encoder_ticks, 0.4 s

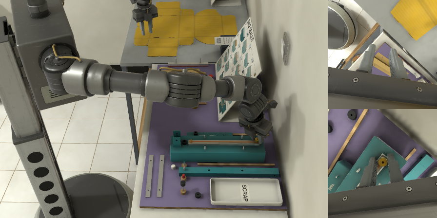R joints 93 38 -121 57 -49 18 90, 684 -436 901, 25 12 -96, 45 -89 0, 22. L joints -60 143 40 107 -55 14 70, 510 339 985, 0 0 -100, 99 11 0, 28. Torso joints 771. Base. Camera 60 -1338 1973, 22 73 -65, 94 -33 -6
3101,2485,672,2697,1495,2249,3071,22,1364,3671,2507,3267,1426,2206,2849,28,771,0,0,2048

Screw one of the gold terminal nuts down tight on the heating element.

3098,2338,556,2475,1380,2423,3013,22,1364,3672,2507,3266,1426,2206,2848,28,771,0,0,2048
